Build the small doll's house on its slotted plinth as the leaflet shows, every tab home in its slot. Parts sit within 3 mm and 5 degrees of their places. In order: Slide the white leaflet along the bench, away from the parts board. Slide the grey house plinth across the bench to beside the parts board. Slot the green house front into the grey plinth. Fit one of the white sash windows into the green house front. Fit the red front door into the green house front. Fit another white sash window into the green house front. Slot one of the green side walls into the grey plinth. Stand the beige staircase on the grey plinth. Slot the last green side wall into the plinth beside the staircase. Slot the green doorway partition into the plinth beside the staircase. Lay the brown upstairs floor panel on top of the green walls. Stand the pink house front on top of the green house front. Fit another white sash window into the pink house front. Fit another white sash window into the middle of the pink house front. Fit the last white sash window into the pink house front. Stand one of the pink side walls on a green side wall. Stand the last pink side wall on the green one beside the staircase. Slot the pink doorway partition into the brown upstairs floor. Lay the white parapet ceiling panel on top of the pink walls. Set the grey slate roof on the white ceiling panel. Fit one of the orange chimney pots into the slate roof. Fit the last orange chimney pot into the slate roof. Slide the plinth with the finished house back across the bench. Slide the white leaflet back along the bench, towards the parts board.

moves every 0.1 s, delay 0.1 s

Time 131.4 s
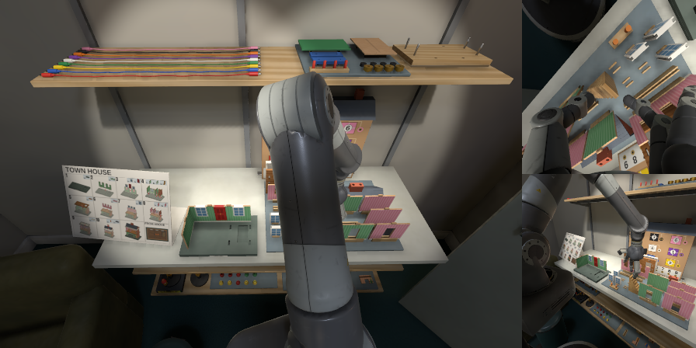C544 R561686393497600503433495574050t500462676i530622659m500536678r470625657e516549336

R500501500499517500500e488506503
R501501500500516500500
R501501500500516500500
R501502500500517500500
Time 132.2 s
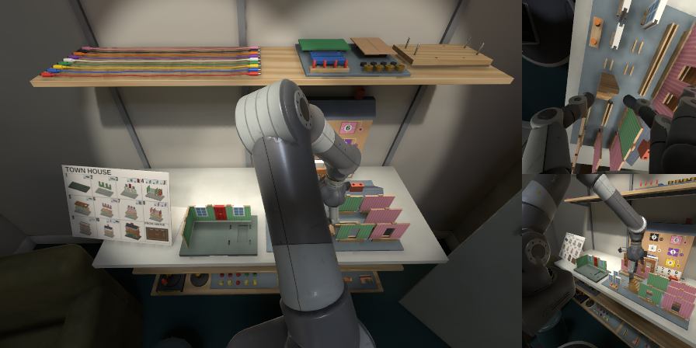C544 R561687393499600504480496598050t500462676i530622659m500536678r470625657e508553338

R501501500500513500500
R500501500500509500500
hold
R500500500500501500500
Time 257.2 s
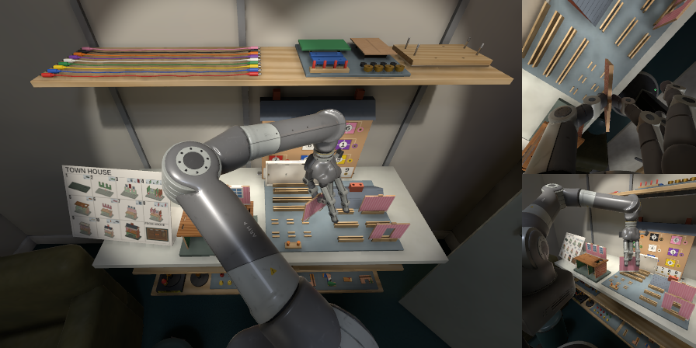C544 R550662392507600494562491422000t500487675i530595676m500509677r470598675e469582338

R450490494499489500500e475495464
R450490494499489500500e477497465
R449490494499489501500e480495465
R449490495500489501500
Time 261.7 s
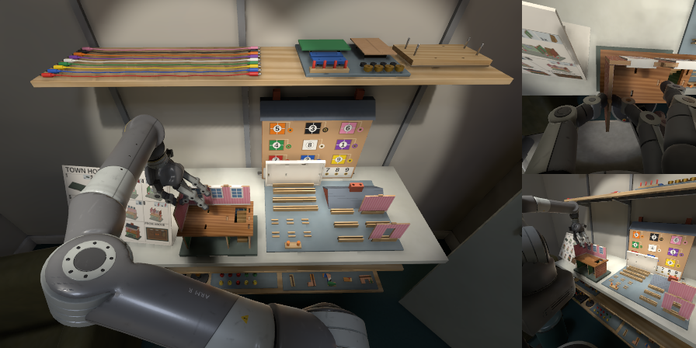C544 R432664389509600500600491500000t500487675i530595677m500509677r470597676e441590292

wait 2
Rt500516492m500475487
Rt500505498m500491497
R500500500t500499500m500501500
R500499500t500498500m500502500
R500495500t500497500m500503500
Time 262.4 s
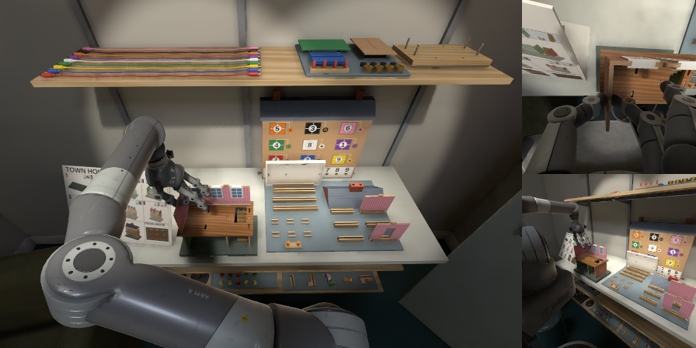C544 R432665389510600500600490500003t500485675i530595677m500512678r470595676e441590292

R501490500t500496500m500503500
R501484500t500493500i500514492m500508500r500515492
R502481501500499500500i500522487m500506500r500517491
R513476502500495500500t500497500i500523486r500517490e506485500
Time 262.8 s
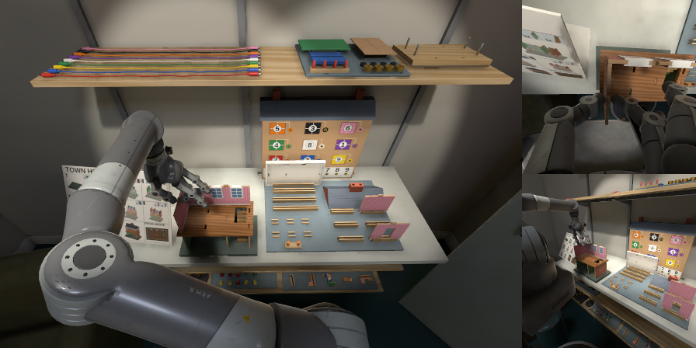C544 R432658389510600500600490501015t500479675i530606671m500518678r470605671e442587292

R527473504500491501500i500516489m500502500r500516489
R539474506500488501500i500509492r500514490
R546479507500486500500i500505495r500510492
R549487508500486500500t500500501i500503497
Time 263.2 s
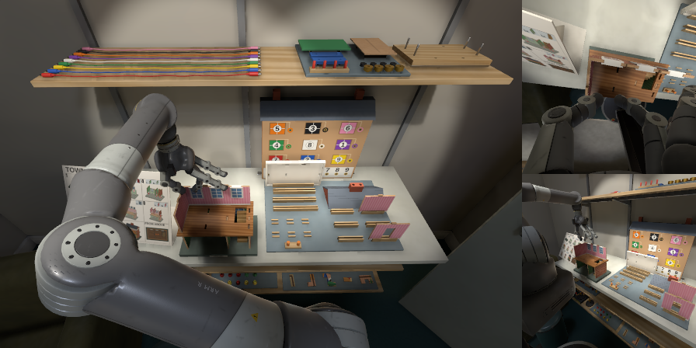C544 R448648392508600502598492519018t500478675i530620661m500520678r470623659e448575292

R551495508500487500500i500503497r500502498e515479507
R553501508500487500500i500503497r500504496e514483509
R552504508500488500500i500503497e514484511
R551506508500488499500i500503497e515485513
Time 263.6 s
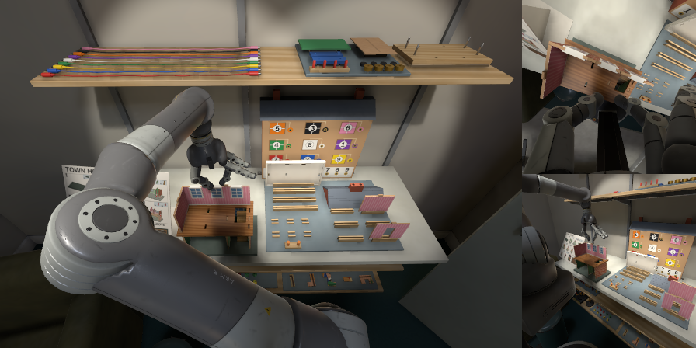C544 R468647395507600503593493536018t500478676i530618663m500520678r470621660e453567294

R551508508500488499500i500507494r500505496e516486515
R551509508500489499500e516488517
R552509508501489500500r500503497e517489518
R552510508501489500500
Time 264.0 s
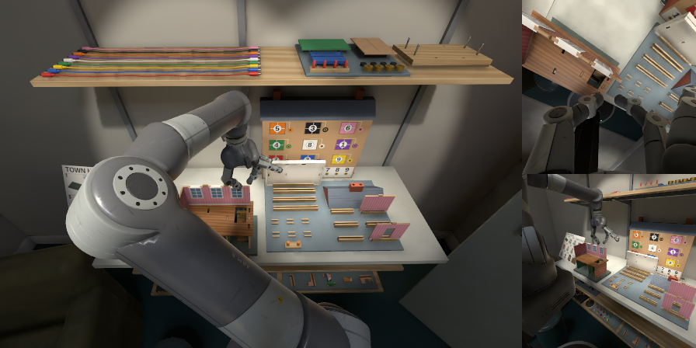C544 R494651399506600505583493555018t500478676i530624658m500520678r470625657e463559304

R551511507500489499500
R550512508500489499500
R551512508501489499500
R551512508501489500500
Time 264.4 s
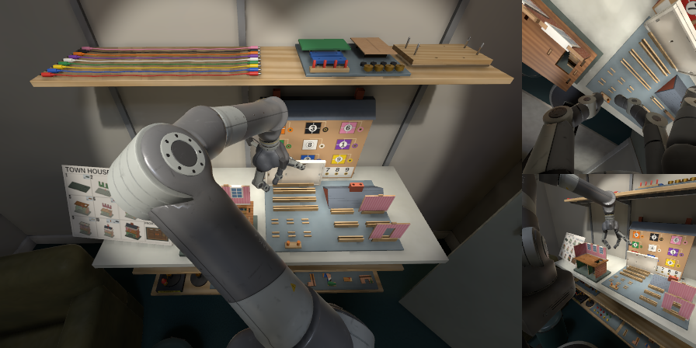C544 R517657402506600506572492569018t500478676i530625657m500520678r470625656e474555314

R551512507500490500500e524497526
R551512507500490499500e524499526
R550512508501489499500e527499526
R550512508501489500500e529500526
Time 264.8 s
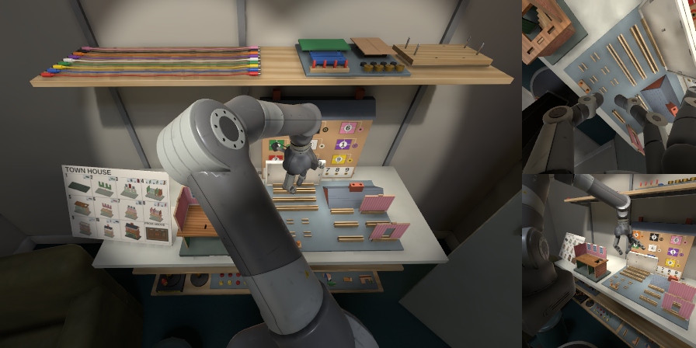C544 R537662405505600506561492579018t500478676i530625657m500520678r470625656e483554323

R551512507501490500500e531502526
R551513508501489499500e532504525
R550513508501489499500e534506524
R550512508501489500500e535508524
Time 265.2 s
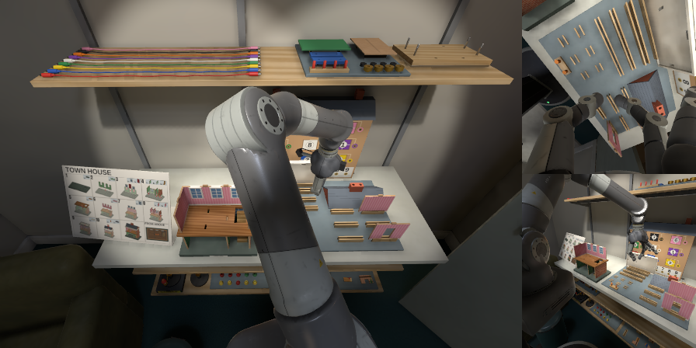C544 R563668409504600507545492589018t500478676i530625657m500520678r470625656e501556338

R551512507500490500500e536509523
R551513507500490499500e537511522
R550513508501489499500e538512519
R550513508501489500500e539514518
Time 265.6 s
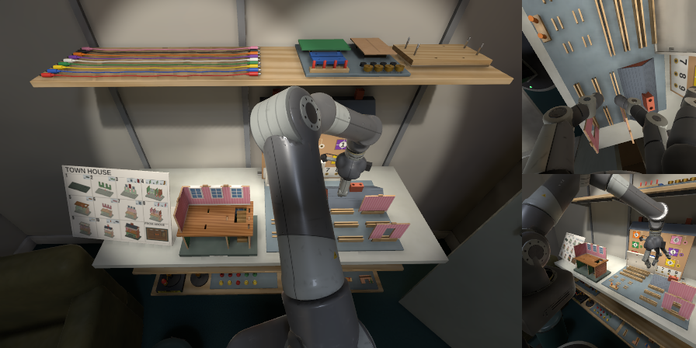C544 R583674412502600507531492595018t500478676i530625657m500520678r470625656e514560346

R551513508501489500500e540516517
R551513508501489499500
R550513507501490499500
R549512507501490500500
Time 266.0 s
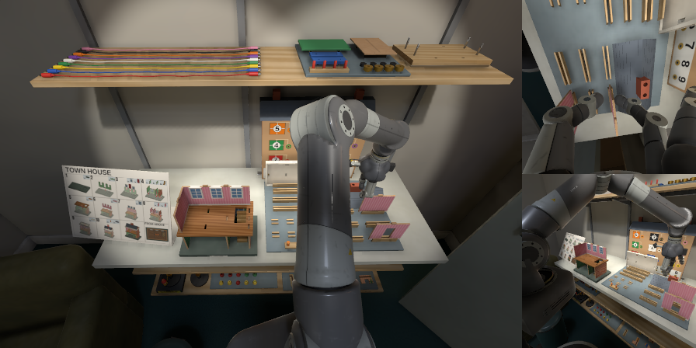C544 R608680416501600508512492599018t500478676i530625657m500520678r470625656e537570356

R546512507501490500500
R536510506501492499500
R525506504501495499500
R512502502
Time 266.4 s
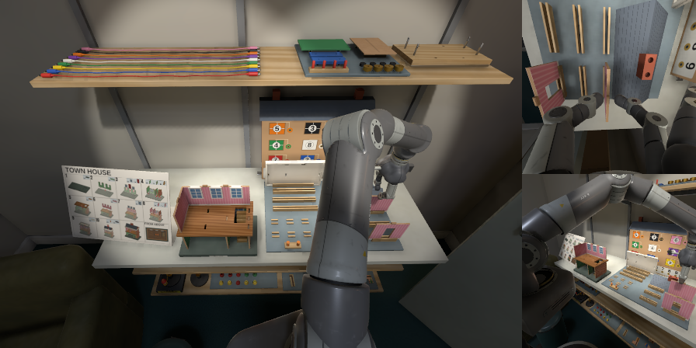C544 R625685418500600508500492600018t500478676i530625657m500520678r470625656e552578358

R503500500501499500500
R499500500e497502501
Re496502502
hold
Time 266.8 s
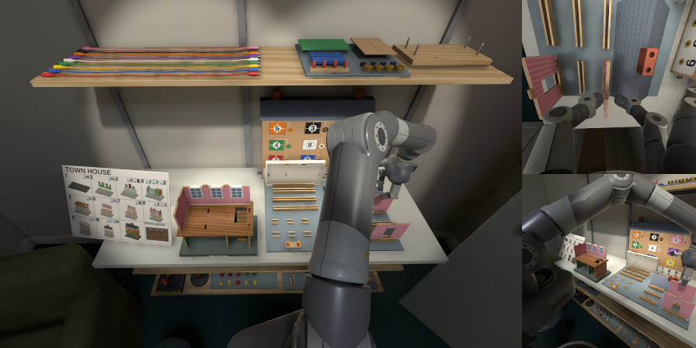C544 R626685418500600509499491600018t500478676i530625657m500520678r470625656e553578358

hold
hold
hold
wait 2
R500509500
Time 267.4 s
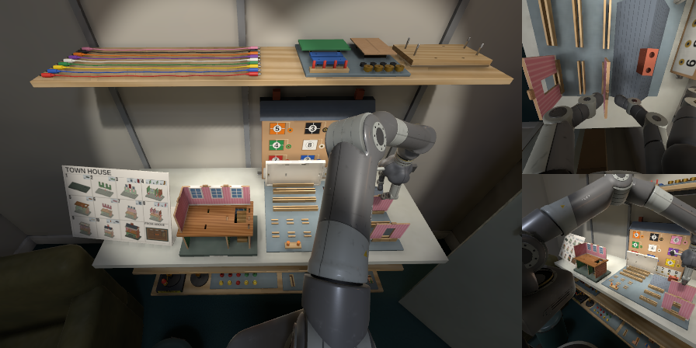C544 R626685418500600509499491600018t500478676i530625657m500520678r470625656e552578358

R500517499
R500519499
R500516500500501500500
R500510500
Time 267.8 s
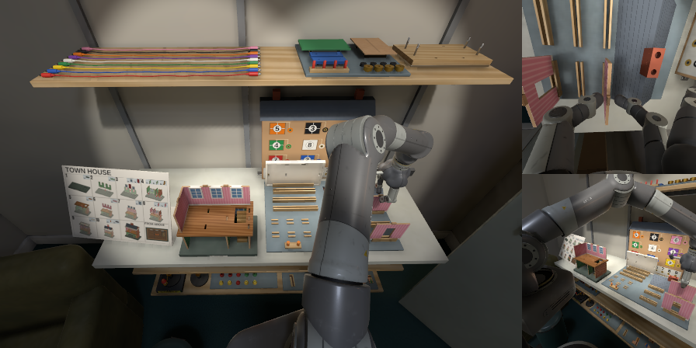C544 R626691418500600509499491600018t500478676i530625657m500520678r470625656e553581359

hold
hold
Rt500505500m500496500
hold
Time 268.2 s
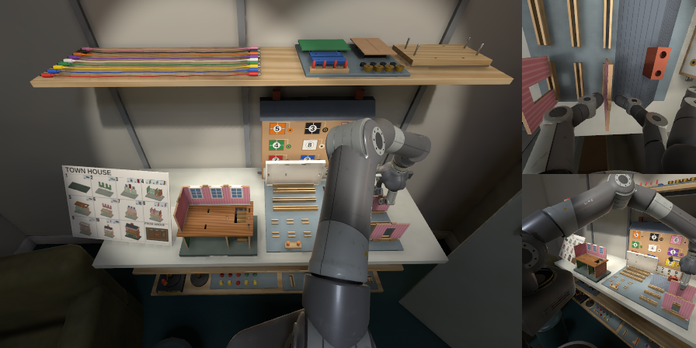C544 R626693418500600509500491600018t500478676i530625657m500520678r470625656e553582360

Rt500506500m500496500
Rt500506500m500496500
Rt500506500m500496500
Rt500506500m500496500
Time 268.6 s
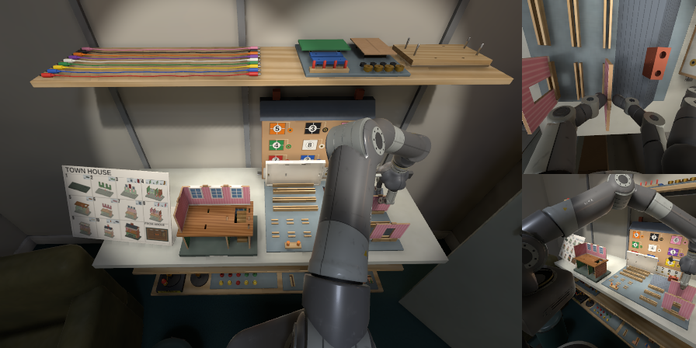C544 R626693418500600509500491600007t500485676i530625657m500515678r470625656e553582360

Rt500506500m500495500
Rt500505498i500499500m500493497r500498501
Rt500512494i500496503m500479490r500493506
Rt500520488i500493506m500468481r500493506
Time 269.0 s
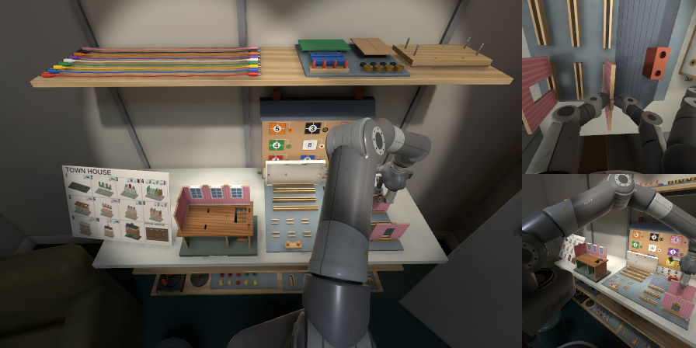C544 R626693418500600509500491600002t500488677i530623659m500513678r470624657e553582360

Rt500522487i500493506m500466480r500492506
Rt500522488i500494504m500465480r500492506
Ri500495504m500466481r500492506
Ri500496503r500492505
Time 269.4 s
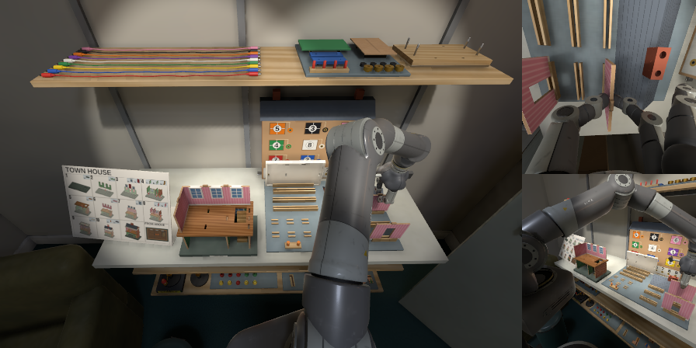C544 R626693418500600509500491600000t500489675i530611668m500512677r470614665e553582360

Rr500492505
R499498500r500492505
R499489500i500499501r500492505
R497479499500501500500r500492504
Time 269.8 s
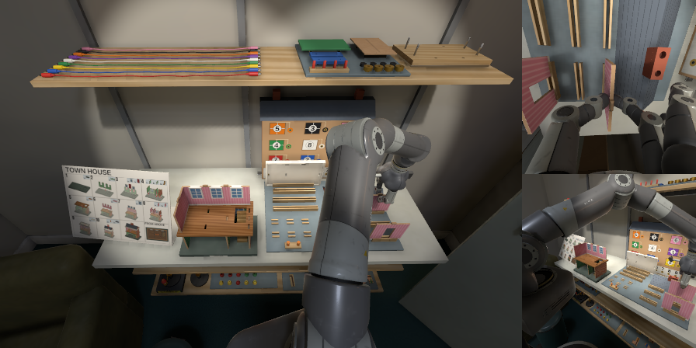C544 R626693418500600509500491600000t500489675i530609670m500512677r470605671e553581359

R486475496499507499500r500492504
R472476493499513499500
R460477490499516499500
R455478488499517500500e453478490
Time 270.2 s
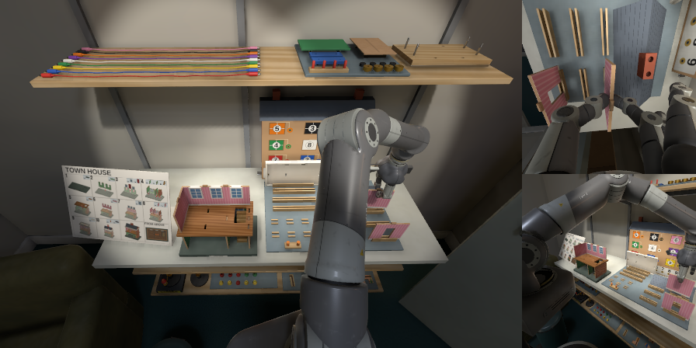C544 R619683417502600508510491599000t500489675i530608670m500512677r470597675e545574357

R453481488499517500500
R451483488499517500500
R451485488499516500500
R451486488499516501500e457487483
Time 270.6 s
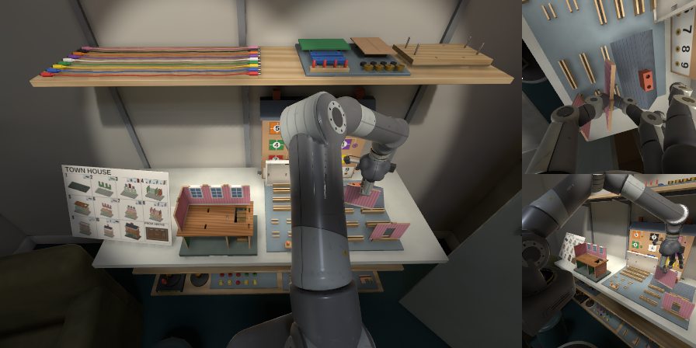C544 R599674411504600508536491593000t500490675i530608670m500512677r470596676e524564351

R450487488499515501500e457490482
R449487488498515500500
R450487488498515500500
R450488488499515501500
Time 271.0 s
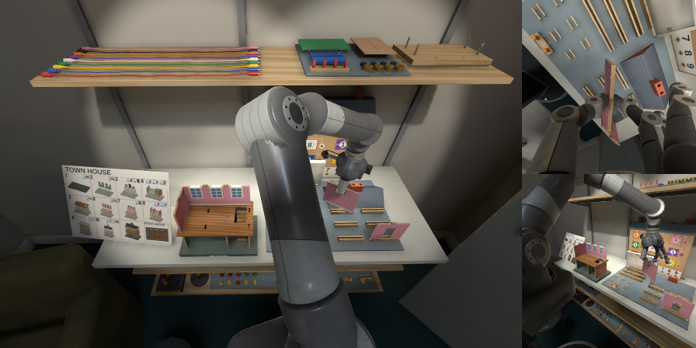C544 R574667405506600506560492580000t500490675i530608670m500512677r470596676e501557340

R450489488499515501500e461497475
R450489487499515500500
R449490488499516500500
R450490488499516500500
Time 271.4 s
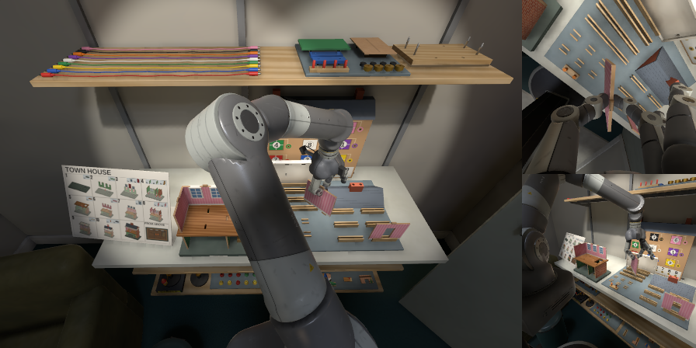C544 R554663400507600504575492566000t500490675i530608670m500512677r470596676e488556330

R450490488499515500500e465507473
R450491487499515500500e466509472
R449492487499515500500e469510472
R449493487499515500500e471512472
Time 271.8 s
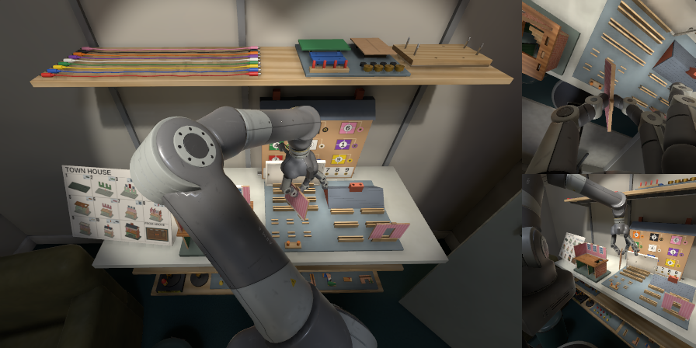C544 R532659395508600502589492545000t500490675i530608670m500512677r470596676e472558317

R450496487499516500500e471515472
R450498487500517500500e472518473
R451502486500517500500e473521473
R455507486501516499500
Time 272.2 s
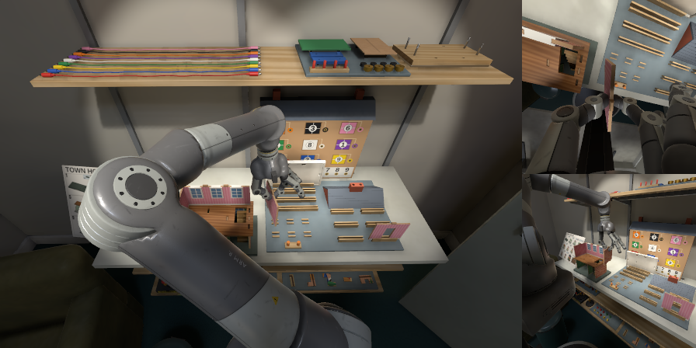C544 R506657388509600500598491518000t500490675i530608670m500512677r470596676e455568300

R465509490501513499500
R476508493501509500500
R489505497500504501500
R498502499
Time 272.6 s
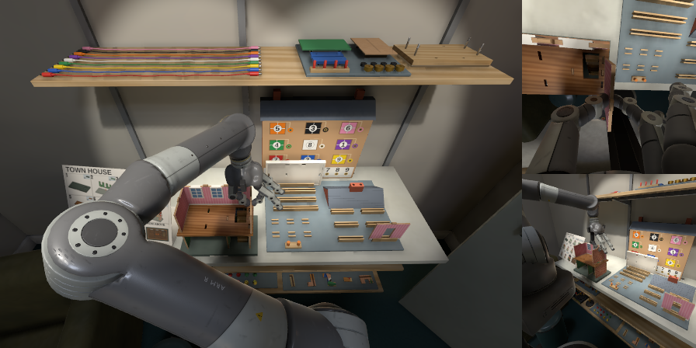C544 R493660384511599500599489501000t500490675i530608670m500512677r470596676e449574294

hold
hold
R500499500500500500500
hold
R500500500
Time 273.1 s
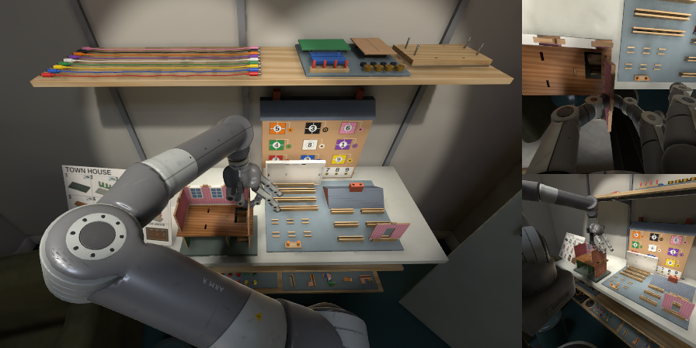C544 R492660384510600500600490500000t500490675i530608670m500512677r470596676e449574294

hold
hold
R499502505500501499500
R498504510
R498505512500500498500
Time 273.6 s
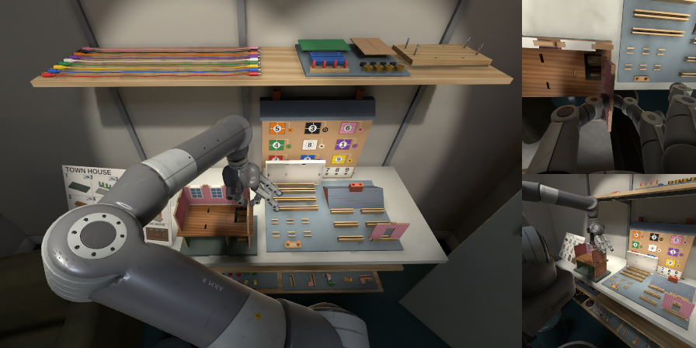C544 R491661385511599500599489499000t500490675i530608670m500512677r470596676e448575295

R499504511
R499505506
R500506502501501500500
hold
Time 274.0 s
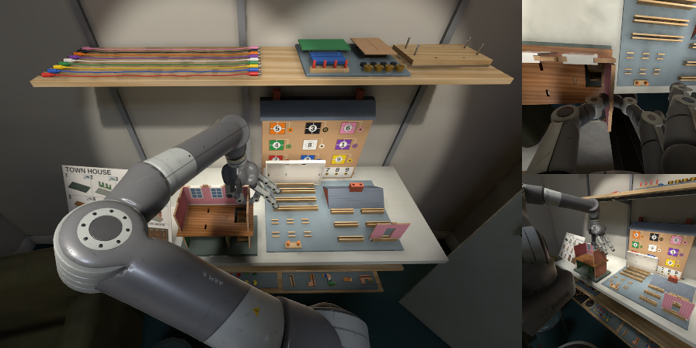C544 R491663389512599500599488499000t500490675i530608670m500512677r470596676e448578298

hold
hold
R500503500
R500506500
hold
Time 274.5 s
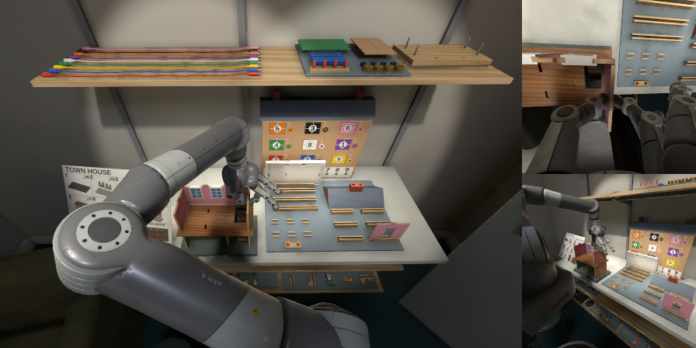C544 R491664389512599500599488499000t500490675i530608670m500512677r470596676e447579298

R500503500
hold
hold
R500502500
R500503500t500521489m500465480r500499500
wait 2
R500502500
R500501500
hold
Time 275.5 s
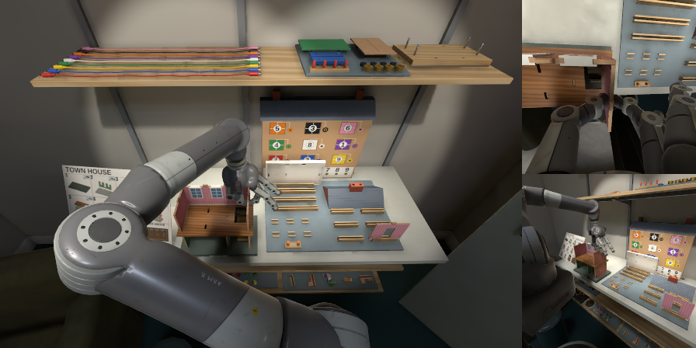C544 R491665389512599500599488499000t500490675i530608670m500512677r470594676e447579298

hold
Rt500511496m500481492
R500500500t500499500m500499500
Rt500498500m500501500
R500500500t500498500m500502500
R500495500t500497499m500503499
R500489500t500492500i500505497m500506500r500509496
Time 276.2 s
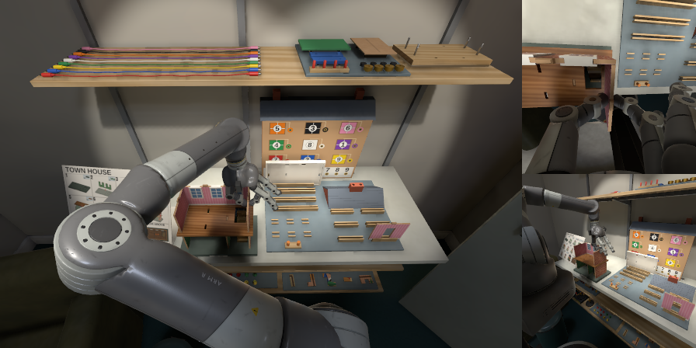C544 R491665389512599500599488499004t500487676i530608670m500514678r470595676e447579298

R500484500t500491500i500509493m500506500r500519490
R502482499500501500500t500493501i500512491m500503501r500520489
R510480499500508501500r500517488
R521479499500515501500i500507494r500512490
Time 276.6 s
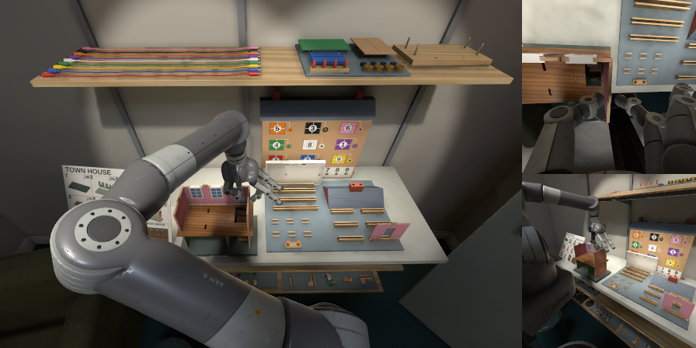C544 R492657389512599500599488496018t500479676i530615665m500520678r470613666e449575297

R533485499500518501500i500505496r500509493e506498515
R541494499500518501500i500505496r500506495e506502521
R547502499500518501500i500505496
R551507498500518501500i500505496r500501499
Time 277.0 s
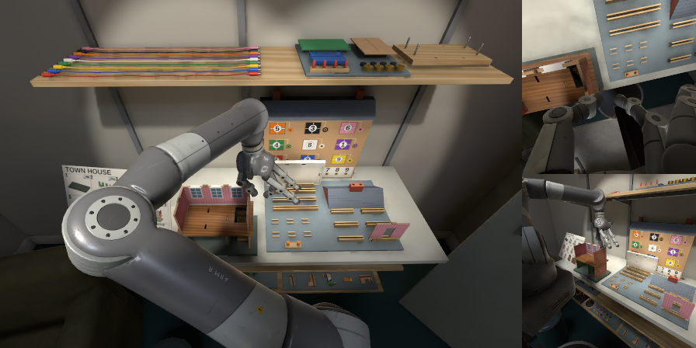C544 R505652388510599498596489473018t500478676i530619662m500520678r470623658e451574303

R553511498500517500500
R552512498500516500500
R551513498500516500500i500503498
R551513499501516499500
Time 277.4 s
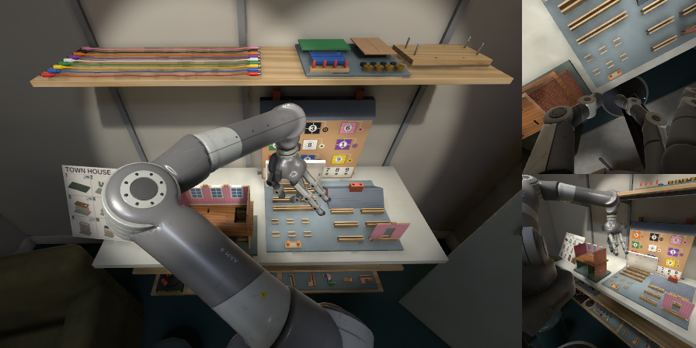C544 R528656387508600495585491448018t500478676i530623659m500520678r470624657e457575317

R552514498501515499500e518513536
R551514498500515500500i500501499e522514538
R551514498500515500500
R552515498501515499500
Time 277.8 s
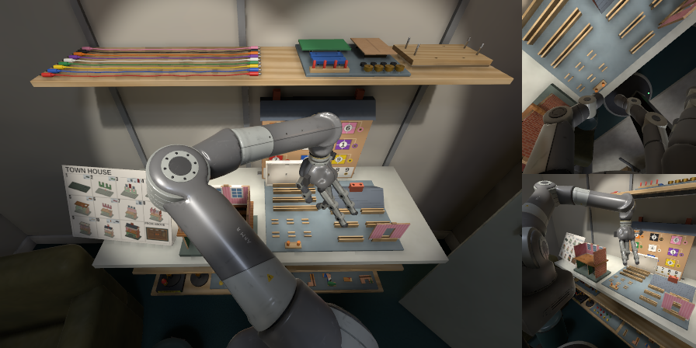C544 R551663386506600494570491429018t500478676i530625657m500520678r470624657e467580334

R551514498501515499500
R550514499500515499500
R551515499500515499500
R551515499501515500500e539518530
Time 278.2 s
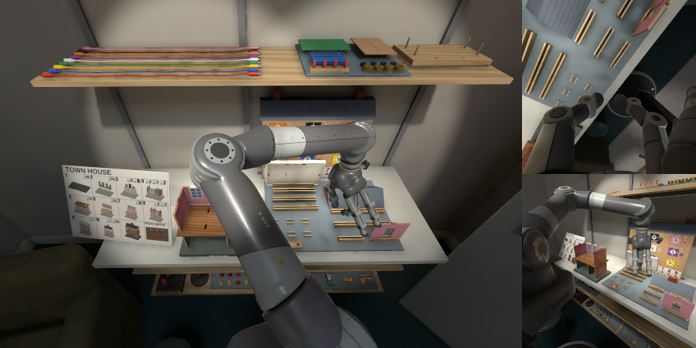C544 R574669386505600492551491415018t500478676i530625657m500520678r470624657e482585350

R552515498501515500500
R551515498501515499500
R550515499501514499500
R550514499500514500500
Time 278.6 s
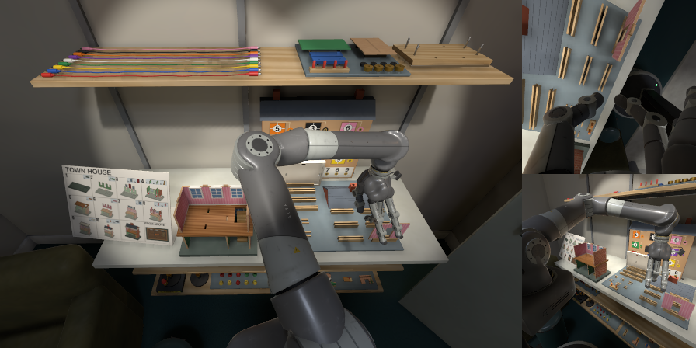C544 R600677385503600491527491404018t500478676i530625657m500520678r470624657e507595364

R550514498500514500500
R548514498501514499500e543521511
R537511499501511499500e534518507
R525507500501507499500e524513504
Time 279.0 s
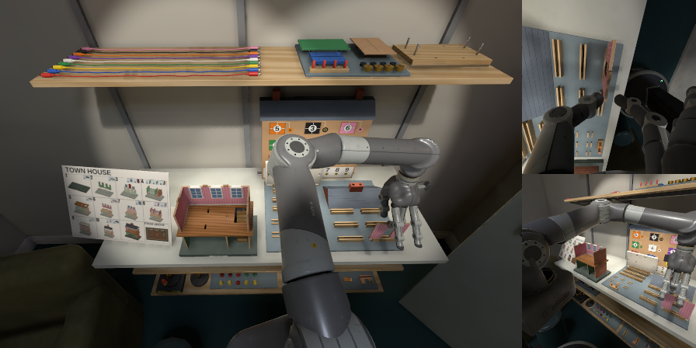C544 R621683384500600491506491401018t500478676i530625657m500520678r470624657e527603369

R512503500501504499500e511507502
Re501500500
hold
hold
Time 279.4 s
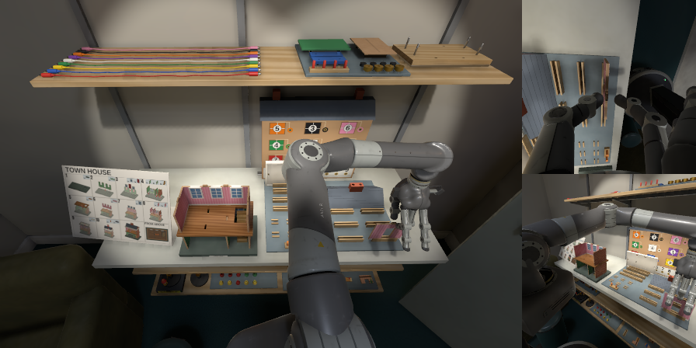C544 R626685384500600491501491400018t500478676i530625657m500520678r470624657e530604370

R500500500
hold
hold
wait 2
R499509501
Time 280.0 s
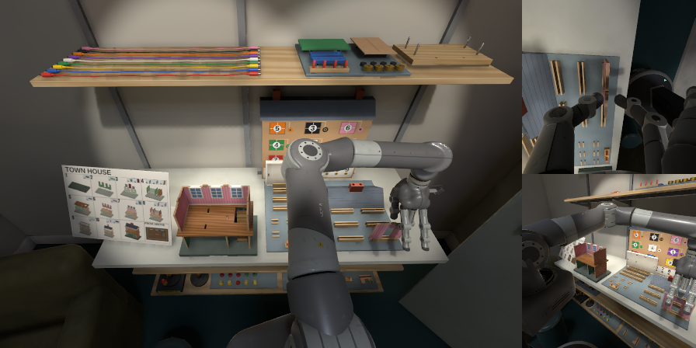C544 R626685384500600491501491400018t500478676i530625657m500520678r470624657e530604370

R499517502500500501500
R499519501
R500516500
R500510500
